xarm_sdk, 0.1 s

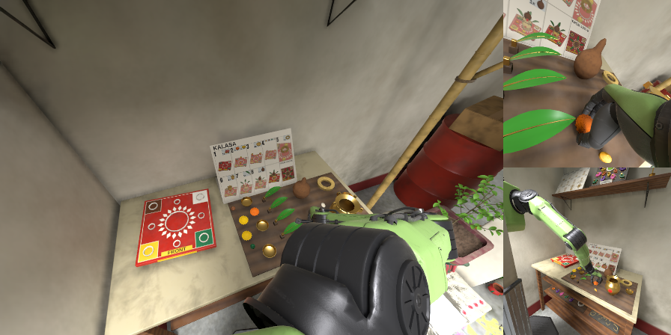R 186 -572 792, 0 0 -100, 37 -93 0, 33, tips 15 22 125, 24 70 126, 6 70 126, -10 40 65. Base. Head -50 45. Camera 102 -63 1591, 46 -54 -71, -77 -64 0
arm.set_servo_cartesian([185.6, -571.6, 792.3, -180.0, 0.0, 21.8])
arm.set_gripper_position(297)
arm.move_thumb(15.3, 21.6, 124.5)
arm.move_index(23.7, 70.3, 125.7)
arm.move_middle(5.9, 70.0, 125.5)
arm.move_ring(-10.0, 40.4, 64.6)
base.move(0.0, 0.0, 0.0)
head.move(-50.0, 44.9)

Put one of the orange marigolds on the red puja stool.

arm.set_servo_cartesian([185.6, -571.9, 793.1, -180.1, 0.0, 21.8])
arm.set_gripper_position(157)
arm.move_thumb(16.2, 33.0, 122.6)
arm.move_index(22.7, 63.3, 124.7)
arm.move_middle(5.9, 62.0, 123.5)
arm.move_ring(-10.0, 40.4, 61.6)
